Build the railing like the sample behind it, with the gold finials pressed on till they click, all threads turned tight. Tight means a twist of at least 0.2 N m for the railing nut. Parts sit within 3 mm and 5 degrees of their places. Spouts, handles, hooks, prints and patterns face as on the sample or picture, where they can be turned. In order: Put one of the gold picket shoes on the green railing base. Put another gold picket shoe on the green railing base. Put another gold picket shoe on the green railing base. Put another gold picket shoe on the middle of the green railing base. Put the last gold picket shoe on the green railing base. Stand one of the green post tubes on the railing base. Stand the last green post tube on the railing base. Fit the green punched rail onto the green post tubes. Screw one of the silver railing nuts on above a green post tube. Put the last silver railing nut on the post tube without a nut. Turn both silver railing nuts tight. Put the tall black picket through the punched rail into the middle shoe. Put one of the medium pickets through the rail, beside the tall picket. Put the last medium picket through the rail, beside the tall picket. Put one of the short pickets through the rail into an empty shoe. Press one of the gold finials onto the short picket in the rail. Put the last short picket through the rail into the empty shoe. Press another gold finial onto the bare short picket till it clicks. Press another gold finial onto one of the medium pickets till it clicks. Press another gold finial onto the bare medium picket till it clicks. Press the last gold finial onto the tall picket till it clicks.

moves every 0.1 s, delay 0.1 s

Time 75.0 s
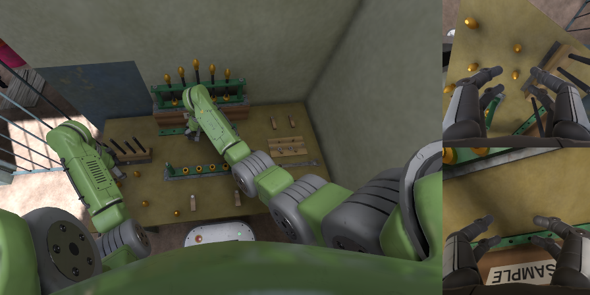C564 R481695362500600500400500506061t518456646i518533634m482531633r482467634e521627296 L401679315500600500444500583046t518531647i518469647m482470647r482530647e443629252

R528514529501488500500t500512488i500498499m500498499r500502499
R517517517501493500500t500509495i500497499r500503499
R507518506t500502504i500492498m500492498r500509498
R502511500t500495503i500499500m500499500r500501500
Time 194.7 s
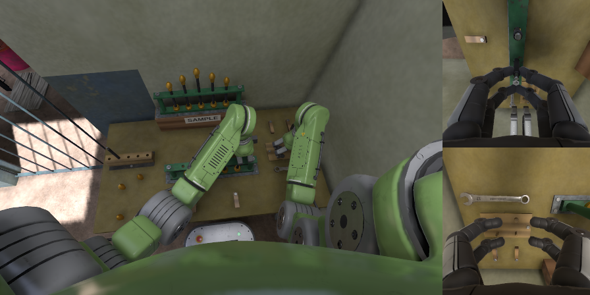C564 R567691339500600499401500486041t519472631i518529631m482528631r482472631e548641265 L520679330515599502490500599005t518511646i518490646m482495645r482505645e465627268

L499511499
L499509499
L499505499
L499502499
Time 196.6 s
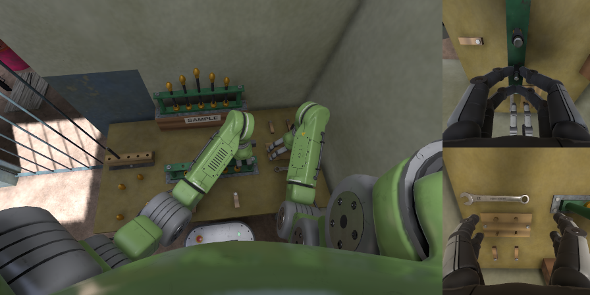C564 R566690339500600500401500486123t519431647i518570647m482570647r482431647e548641265 L520685330515599502490500599006t518511646i518489646m482494644r482506644e464628267

R492484495502497500500t500507500i500490500m500489500r500511500 Lt500502500i500499500r500504501
R488484493502496501500t500505500i500490500m500489500r500511500 Lt500502500i500498500m500497501r500503501
R483484491503495501500t500505500i500490500m500489500r500511500 L499498498t500506500i500495500m500493501r500507501
R478489488503494501500t500506500i500490500m500489500r500511500 L499489499t500507500i500493500m500490501r500510501
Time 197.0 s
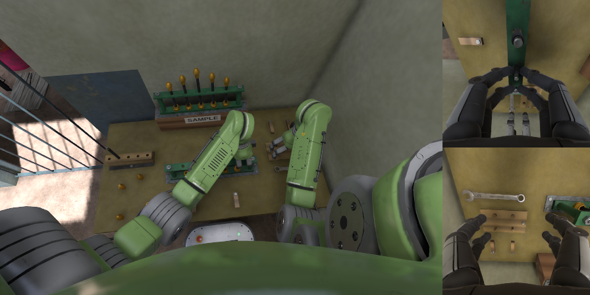C564 R563683337499600503402500482098t519442647i518556647m482555647r482445647e547640263 L520685330515599502490500599011t518514646i518487646m482490645r482510645e464628267

R475494486503494501500t500507499i500490500m500489500r500512500 L498478499t500504500
R473499485504494501500t500508499i500489500m500489500r500512500 L493467501t500502500
R471501484504494501500t500508500i500489500m500495500r500505500 L487460503
R471502484504494502500t500509500i500496500m500495500r500505500 L476461506
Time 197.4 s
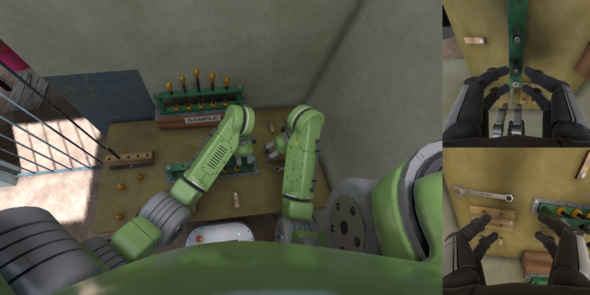C564 R553680332498600508404500473077t519451647i518543647m482541647r482459647e545640254 L519676330515599502490500599023t518520646i518480646m482480646r482519646e464626267

R471503484504494502500t500509500i500496500 L465467510
R471502485504494502500t500499500r500502500 L457479513
R471502485503493502500t500503499i500489498m500490498r500509498 L452491515
R471503484503493502500t500503500i500499500m500499500r500501500 L450499515
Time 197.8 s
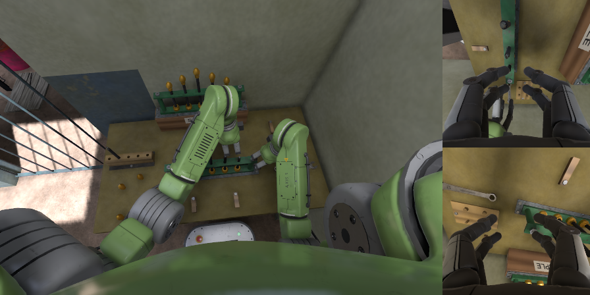C564 R540681326495599514407500464062t519460647i518537647m482537647r482464647e546640243 L505663335515599502490500599024t518520646i518480647m482480646r482520646e460622268

R472503484504494502500t500505500r500498500 L450503514
R472503484504494502500i500504500 L450505513
R472502484504494502500r500498500 L451504512500499500500
R472502484504494503500 L450504511
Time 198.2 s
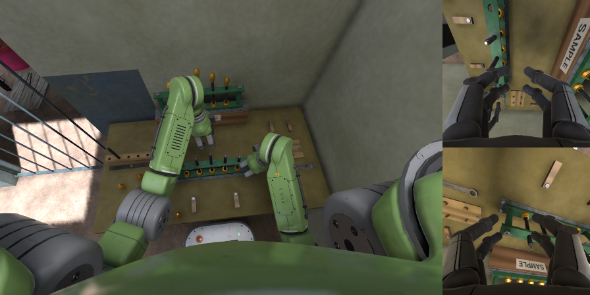C564 R528683320491598519411501455056t519463647i518535647m482535647r482465646e550639235 L483663342515599501490500599024t518520646i518480647m482480646r482520646e454621269

R471503484503493503500 L449505509
R467504482504492503500 L449505507
R462504479505491504500 L449504505
R457504476505491504500 L449504503e487495502
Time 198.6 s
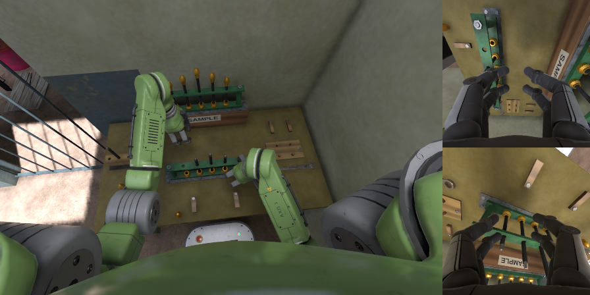C564 R514684313486596523416501446057t519463647i518536646m482536647r482464646e558638231 L461666346516599501489501599024t518520646i518480647m482480646r482520646e448621270

R455505476505490504500 L449504501e487493502
R454505476505489505500 L449504499
R454505475504489506500 L450504497500499501500
R454505475504489506500 L449504495
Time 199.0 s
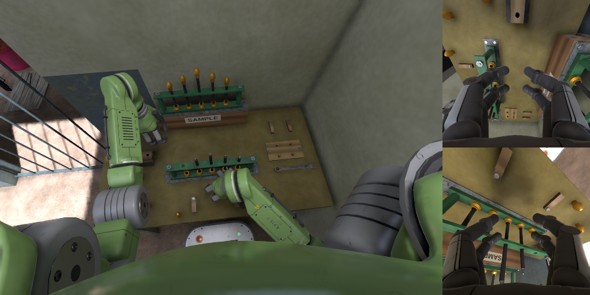C564 R494686303477593528425501434057t519463647i518536646m482536647r482464646e567638237 L438668347516599501489501599024t518520646i518480647m482480646r482520646e442618272

R455505476504490505500 L449504494
R454504476504490506500 L450504493
R454505475504489506500 L450504491
R455507476504489506500 L450504491
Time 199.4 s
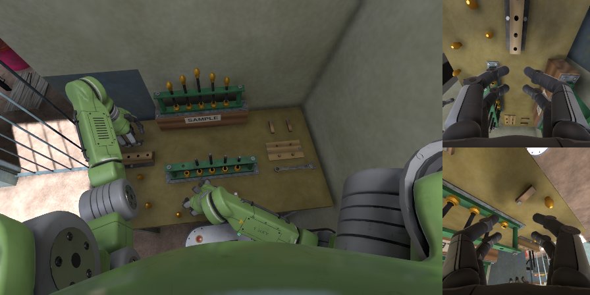C564 R473688293466589530436501424057t519463647i518536646m482536647r482464646e567640247 L416670345516599501488501599024t518520646i518480647m482480646r482520646e435617274

R458511478503490506500 L451504492
R467521483503490506500 L457506493
R478529488503491505500 L466508495
R490527494501495503500 L481513497
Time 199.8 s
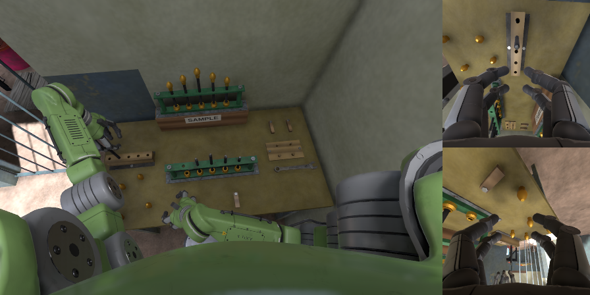C564 R456694283454584528448501415057t519463647i518536646m482536647r482464646e560642252 L395672342516599501488501599024t518520646i518480647m482480646r482520646e427615277

R498520498500498502500 L494515498
R502512500 L500511498
R502505500 L502504499501499501500
hold
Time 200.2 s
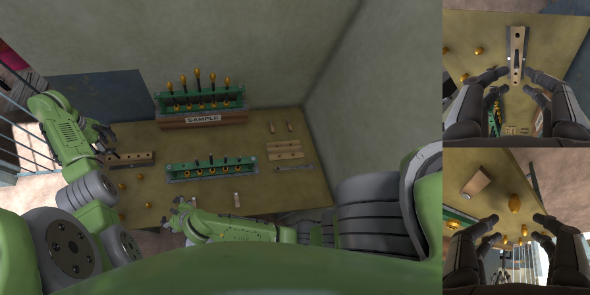C564 R453704282451583527452500412057t519463647i518536646m482536647r482464646e559643252 L389678341516599501488501599024t518520646i518480647m482480646r482520646e424616278

hold
hold
hold
hold
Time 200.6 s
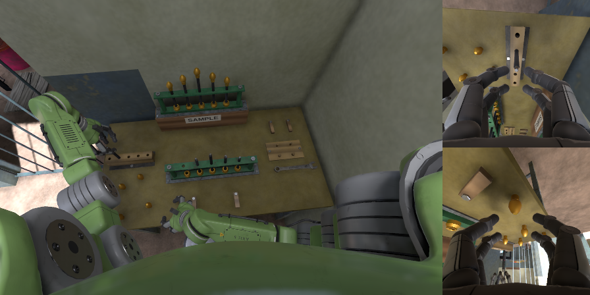C564 R452704282451583527452500412057t519463647i518536646m482536647r482464646e559643253 L389679342515599502487500599024t518520646i518480647m482480646r482520646e424617277

L502499500
L503499500
hold
hold
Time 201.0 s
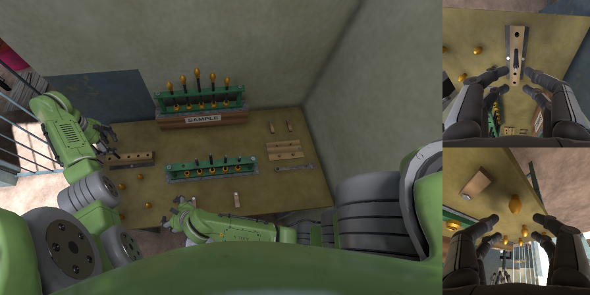C564 R452704282450583527452500412057t519463647i518536646m482536647r482464646e559643252 L389679342515599502487500599024t518520646i518480647m482480646r482520646e424617277

hold
R501511500t500506500i500495500m500494500r500505500 L502508499t500496500i500505500m500504500r500496500
R501521500t500511500i500489500m500488500r500511500 L503516499
R501517500t500512500i500488500m500488500r500512500 L502514499t500496500i500505500m500504500r500496500
R501508499t500512500i500488500m500487500r500512500 L501509499t500496500i500505500m500504500r500496500
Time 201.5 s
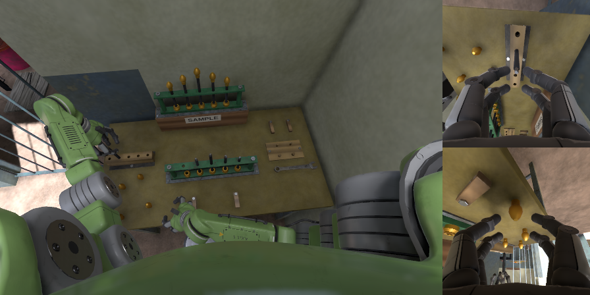C564 R452708282450583527452500412047t519469647i518532646m482531647r482469646e558643253 L390682342515599502487500599018t518517646i518483647m482482646r482518646e424618277

R501502499t500512500i500488500m500487500r500512500 Lt500496500i500505500m500504500r500496500
Rt500511500i500488500m500492500r500512500 Lt500496500i500505500m500504500r500496500
Rt500506500i500495500m500493499r500505500 L501499499t500496500i500505500m500504500r500496500
Rt500502499i500498499m500498499r500502500 Lt500501500i500500499m500504500r500496500
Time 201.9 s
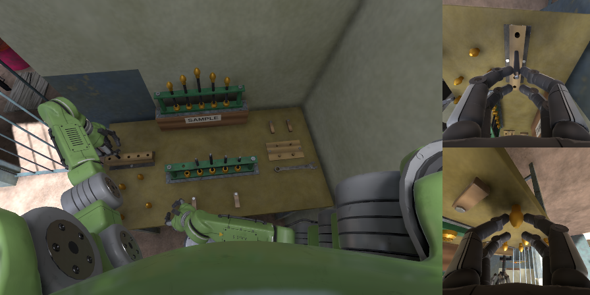C564 R452711282450583527452500412021t519483647i518519647m482516647r482483647e558643253 L390685342515599502487500599009t518513646i518488647m482487646r482513646e425619277

Rt500509496i500487495m500489496r500508496 Li500500499m500504500r500496500
R501498500t500515493i500477490m500481491r500518491 Lm500504500r500496500
R501490500t500520491i500471486m500477488r500523488 Lm500504500r500496500
R501479500r500516492 Lm500504500r500495500
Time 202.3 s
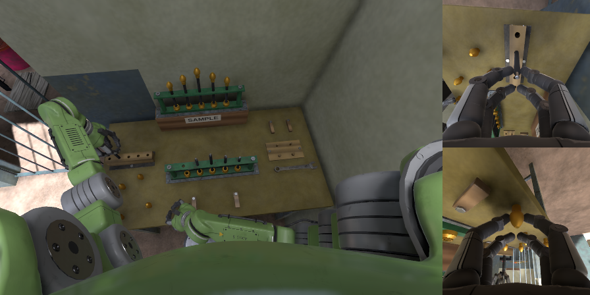C564 R453711282451583527452500412019t519484647i518519647m482505643r482493643e558643253 L390685342515599502487500599010t518514647i518488647m482491646r482509646e425619277

R505468501r500516492 L501497499t500496499i500506498m500505498r500495498
R509460503 L501495499t500488495i500516493m500515492r500485492
R511454506 L501488499t500482492i500525487m500523486r500477486
R513451508 L502479499t500482492i500525487m500524486r500476486
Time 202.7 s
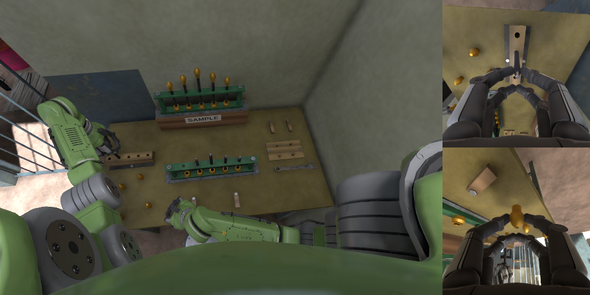C564 R454698283450583527452500412018t519484647i518518646m482505643r482494643e561642252 L390684342515599502487500599006t518512646i518490646m482494646r482505646e425619277

R515451512500497500500 L501469499t500483492
R517454516500493500500 L501461499
R520458523501489500500 L503459499
R522463529501486500500 L506463500
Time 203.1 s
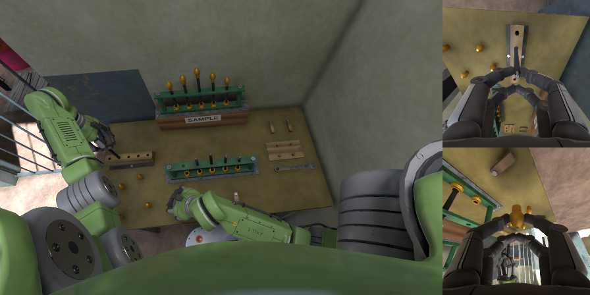C564 R461677288449583524457499410018t519484647i518518646m482505643r482494643e564641248 L390672342515599502487500599005t518511646i518490646m482495645r482505645e425615277

R524468534500484500500 L512474501499501500500
R525472537500483499500 L520484502
R526477540501483499500 L528488504
R527480542501483500500 L535488504
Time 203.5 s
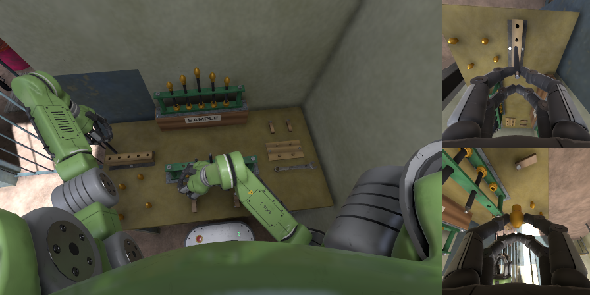C564 R471663302445583511479500402018t519484647i518518646m482505643r482494643e556640245 L395660342515599502488500599005t518511646i518490646m482495645r482505645e427610277

R529483541500483500500e472500535 L543488503500501500500
R533485540500483499500e478498542 L550488503
R538489536501483499500 L553488500
R541493530501483499500 L553488497
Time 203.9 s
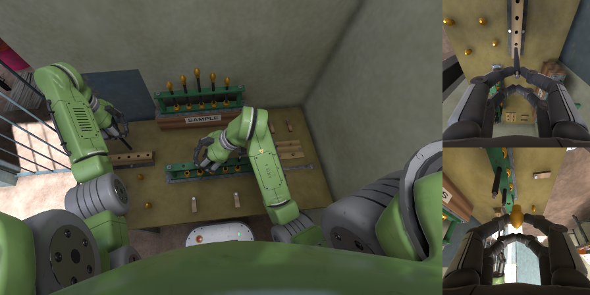C564 R483655319444583497505500400018t519484647i518518646m482505643r482494643e544640258 L413656344514599502489500599005t518511646i518490646m482495645r482505645e435611274

R542500519500484500500 L549489492
R542506510500486500500 L545489488500501499500
R540512503500487499500 L544489483
R539515498500488499500 L545489479
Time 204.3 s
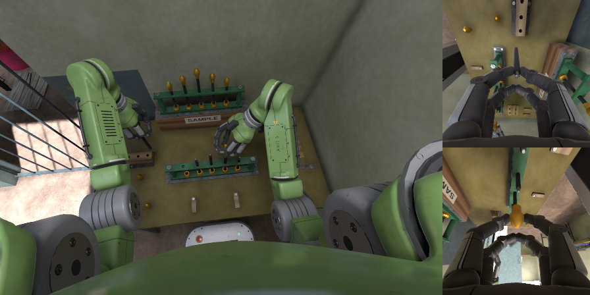C564 R501655328445582484528500404018t519484647i518518646m482505643r482494643e544632267 L434651341514599502489500599005t518511646i518490646m482495645r482505645e442611267

R530518497501491499500 L544491477
R515520498e502497498 L542492476
R505517500e501501498 L536499478
R501510500 L529508481
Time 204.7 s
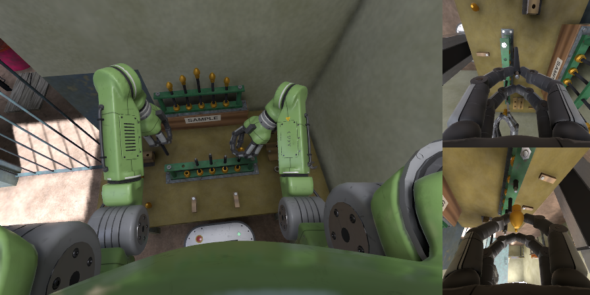C564 R513663328448582477541501409018t519484647i518518646m482505643r482494643e545625267 L453647332514599502490499599005t518511646i518490646m482495645r482505645e447612258

L522511484
R500500499 L515506488
L510503491
L505501495
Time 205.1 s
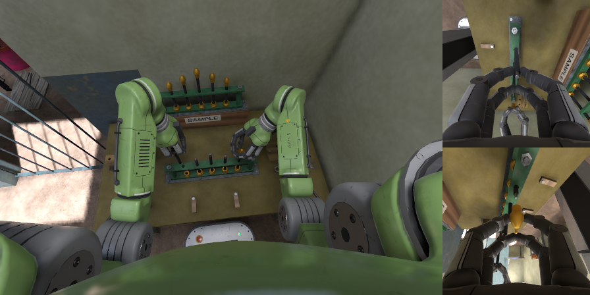C564 R513666328449583477541500409018t519484647i518518646m482505643r482494643e546625266 L464650325514599502489500599005t518511646i518490646m482495645r482505645e448615252

hold
hold
L500499499
hold
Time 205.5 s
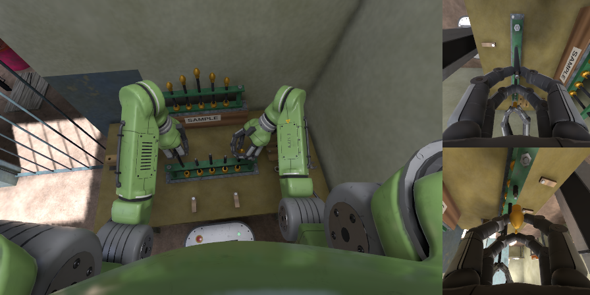C564 R514666328449583478540500409018t519484647i518518646m482505643r482494643e545625266 L465650324515599502490500599005t518511646i518490646m482495645r482505645e448616251

hold
L499499498
hold
hold
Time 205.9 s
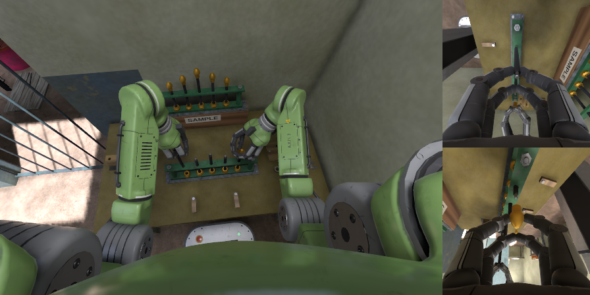C564 R514666328449583478540500409018t519484647i518518646m482505643r482494643e546625266 L465650324515599502490500599005t518511646i518490646m482495645r482505645e448616251

R500500499 L500501499
R499505499500500501500 L501506500
R498510499 L502511501e500502499
R499511499 L501511500e500500498
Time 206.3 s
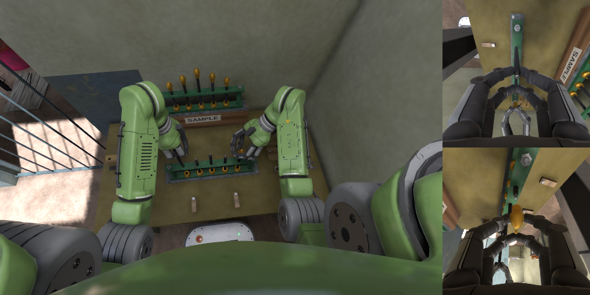C564 R513667328448582477541500409018t519484647i518518646m482505643r482494643e546626266 L465652324515599502490500599005t518511646i518490646m482495645r482505645e448617251

R499509499 L500509499e500501498
R500507499 L500509499
R500505499 L500508499
R500505499 L500504499
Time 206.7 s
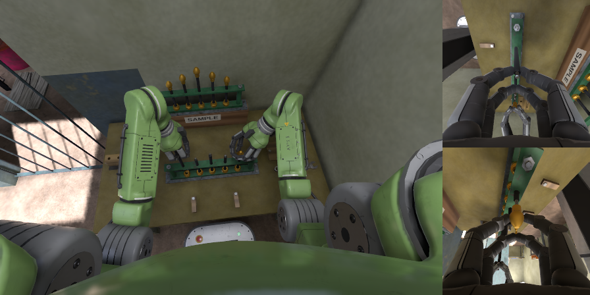C564 R513670328448582477541501409018t519484647i518518646m482505643r482494643e545628266 L465655324515599501490500599005t518511646i518490646m482495645r482505645e448616250

R500505499
R500503499
hold
hold
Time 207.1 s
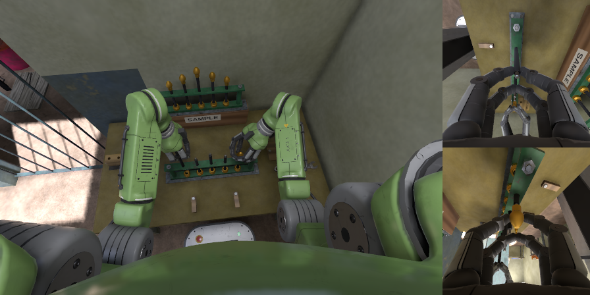C564 R513672328448582477540501409018t519484647i518518646m482505643r482494643e546629266 L465657324515599502490500599005t518511646i518490646m482495645r482505645e448617250

L500509498
L501520498
L501528498
L500531499
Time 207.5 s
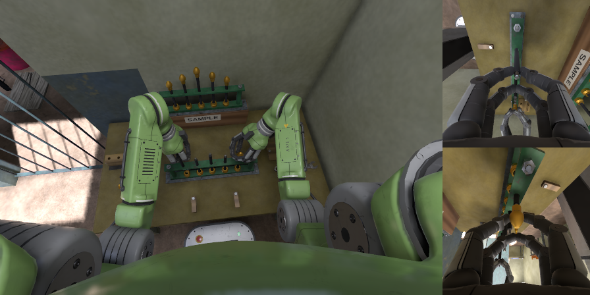C564 R513672328448582478540501409018t519484647i518518646m482505643r482494643e545629266 L465661324515599501490500599005t518511646i518490646m482495645r482505645e448620249

L500527499
L500518498
L500509498
hold
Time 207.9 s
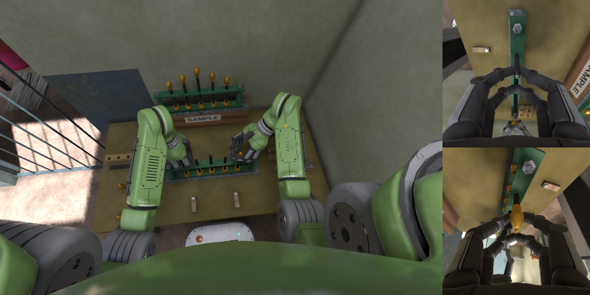C564 R513672328448582478540501409018t519484647i518518646m482505643r482494643e546629265 L466673324515599501490500599005t518511646i518490646m482495645r482505645e448625248

hold
hold
hold
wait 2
L500505499
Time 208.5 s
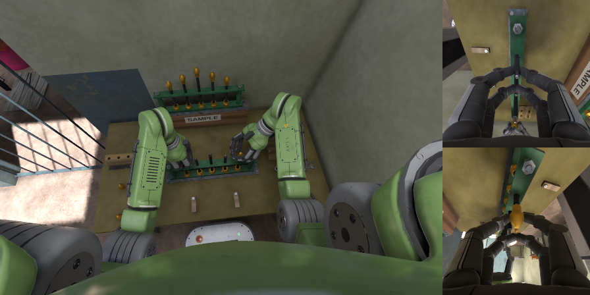C564 R513672328448582478540501409018t519484647i518518646m482505643r482494643e545629266 L466674324515599502490500599005t518511646i518490646m482495645r482505645e448625248

L500512499
L500514499
L500514499
L500513499
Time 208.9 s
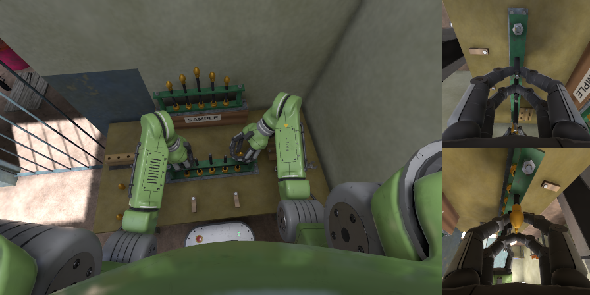C564 R513672328448582478540501409018t519484647i518518646m482505643r482494643e545629266 L466678324515599501490500599005t518511646i518490646m482495645r482505645e448627247

L500512499
L500509498
L500505499
L500502499
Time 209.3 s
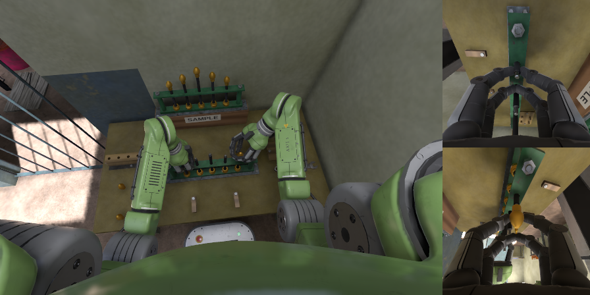C564 R513672328448582478540501409018t519484647i518518646m482505643r482494643e546629266 L466683324515599501490500599005t518511646i518490646m482495645r482505645e448628247

hold
hold
R500502499t499527485i501461478m500474483r500526484
R500504499t499532481i501455471m500468477r500532478
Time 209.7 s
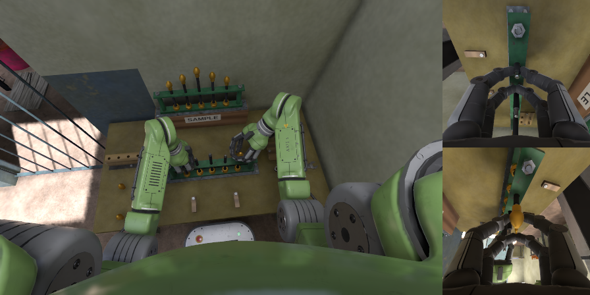C564 R513672328448582478540501409018t519484647i518518646m482504643r482494643e546629266 L466684324515599502490500599005t518511646i518490646m482495645r482505645e448629247

R500505499t500533481i501454470m500467476r500532477
R500506499i501454470
R501509498i501454470
R501513498
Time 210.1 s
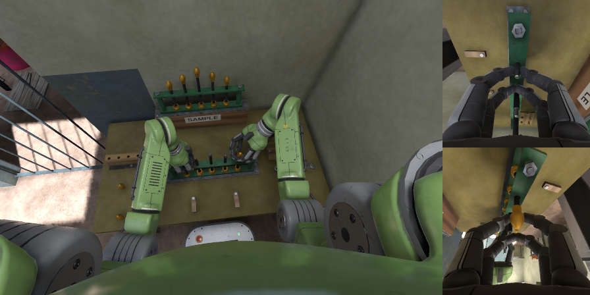C564 R513674329448582478540501409017t518486646i518518646m482504642r482495642e546629266 L466684324515599502490500599005t518511646i518490646m482495645r482505645e448629247

R501517498 L500500500
R501519498499500500500
R501519498i500455472
R501518497
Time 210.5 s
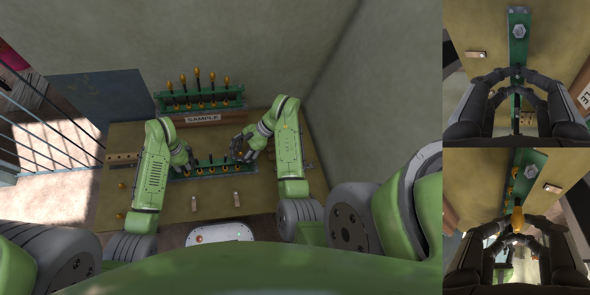C564 R513675330448583479540502408016t518487645i518519645m482504642r482495642e546630268 L466684325515599502490499599004t518512646i518491646m482495645r482505645e448629248

Li500523488
hold
R501517497t501524488i500463482m500474483r500525484 Lt500487494i500518492m500518491r500482491
R501512497t500508497i500486497m500490496r500509496 L500501501t500495498i500506497m500506497r500494497
R501506497t500499500i500499501m500500501r500500501 Lt500501500i500499500m500499500r500501500
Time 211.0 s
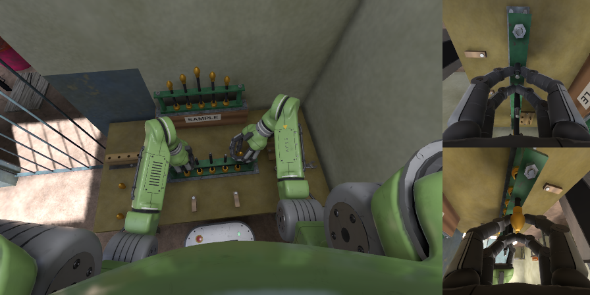C564 R513675330448583479540502408017t517486645i518519645m482504643r482494642e546630268 L466684325515599502490499599005t518512646i518491646m482494646r482505646e448629248

R501502497t500499500i500501501m500501500r500499500 Lt500501500m500499500r500501500
R500498498t500499500i500501500m500501499r500499499 L501501500t500502500i500499500m500499500r500501500
R500495499t500499500i500501500m500501499r500499499 Lt500502500i500498500m500498500r500502500
R500495498t501495500i500505500m500507501r500493501 L500498498t500506500i500494500m500493500r500507500
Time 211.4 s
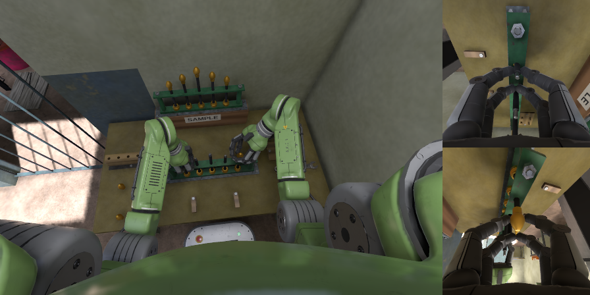C564 R513674328448582477540500408022t517483646i518522646m482506643r482492643e545629265 L466684324515599501490500599009t518514646i518488646m482492646r482507646e448629246

R500495498t501488500i500512500m500517502r500484502 L498490498t500511500i500488500m500486500r500515500
R500494498t501490501i500510501m500518503r500484503 L496482498500501500500t500515500i500484500m500481500r500519500
R501487499500500499500i500505500m500514502r500488502 L488485498500502499500t500517500i500482500m500480500r500521500
R505481501501500497500i500499500 L477493499500502498500i500486500m500484500r500516500
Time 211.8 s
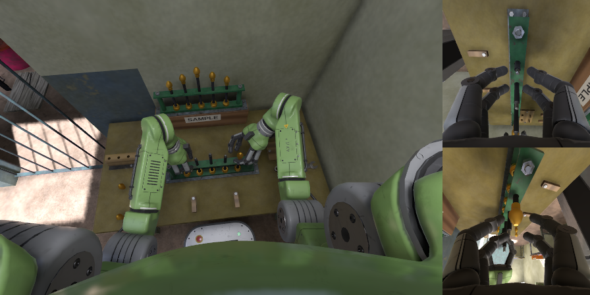C564 R513672328448582477540500408043t518473646i518531646m482522646r482477645e546629266 L464679324515599502491500600037t518528646i518475646m482477646r482523646e448628247

R514485504504500492500i500497500r500497501 L467504498500502497500t500505500
R524495505505500488500i500497500m500502500 L460514496500503497500
R530504506506499486500r500498500 L457519495500503497500
R533511507507499484500r500499500 L455520496501503497500
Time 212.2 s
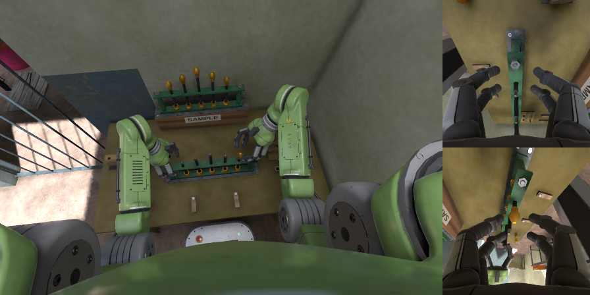C564 R521668330459590483540500408041t518472647i518529646m482527646r482473647e546625265 L449683323520598501494500600055t518536646i518464646m482464646r482535646e447627246

R534514508507500483500 L455520497501503497500
R534515508507500483500 L455520496500503497500
R534515508508500483500 L455519496500503498500
R533515508507500484500 L457519496500503498500
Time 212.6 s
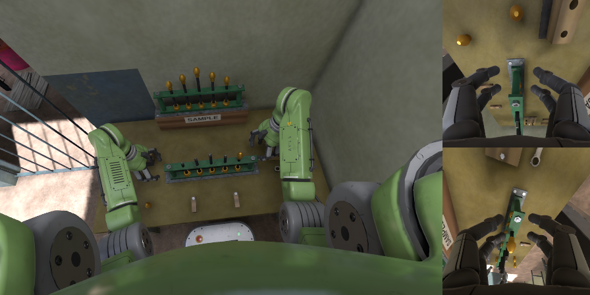C564 R537674335483598492541500409041t518472647i518528646m482528646r482472646e546625264 L429691322526597500499500600056t518536646i518464646m482464646r482536646e445628250

R530513507506500487500 L461520497500503498500
R524510505504500491500 L469520497500503498500
R514506502 L482518498
L494515499
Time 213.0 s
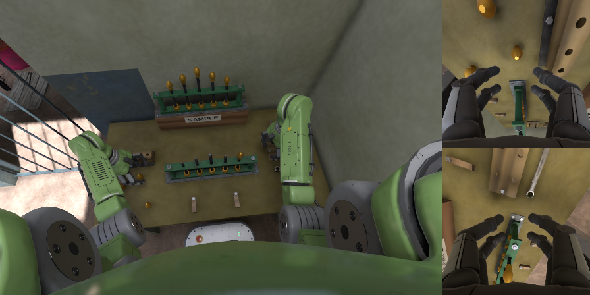C564 R549679338499600499541500409041t518472647i518528646m482528646r482472646e546628262 L414700321531595498503500600056t518536646i518464646m482464646r482536646e438629258

R501500499 L500509499
L501504499
hold
hold
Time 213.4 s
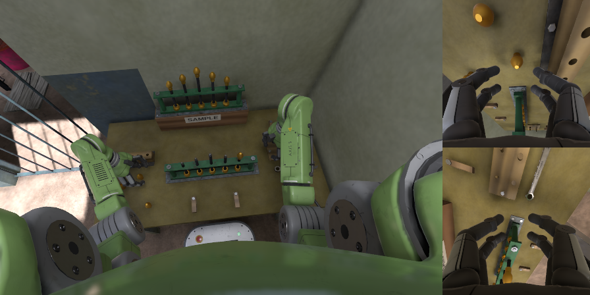C564 R550679338499600499541500409041t518472647i518528646m482528646r482472646e546628262 L413704321530595498504501600056t518536646i518464646m482464646r482536646e437630259

hold
hold
hold
L501500500
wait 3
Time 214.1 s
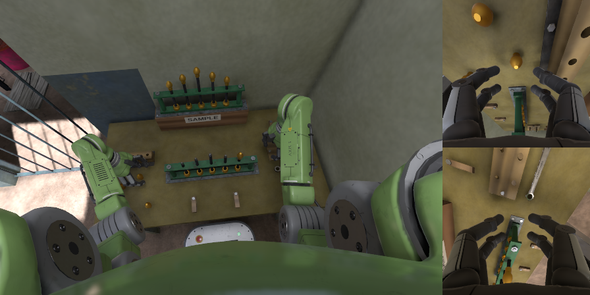C564 R550679338499600499541500409041t518472647i518528646m482528646r482472646e546628262 L413704321530596499503500600056t518536646i518464646m482464646r482536646e437630259

L500510499501499500500t500495500i500505500m500505500r500495500
L500520499t500489500i500511500m500511500r500489500
L500516499t500488500i500511500m500511500r500489500
L500506500t500488500i500511500m500511500r500489500
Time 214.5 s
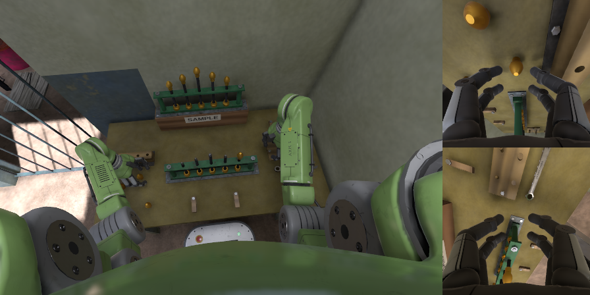C564 R550679338499600499541500409041t518472647i518528646m482528646r482472646e546628262 L413710321530595499503500600041t518528647i518471646m482471646r482529646e437631259

L500502499t500488500i500511500m500511500r500489500
Lt500489500i500511500m500511500r500489500
Lt500498500i500506500m500509500r500494500
L501498499t500496498i500507497m500504498r500496498
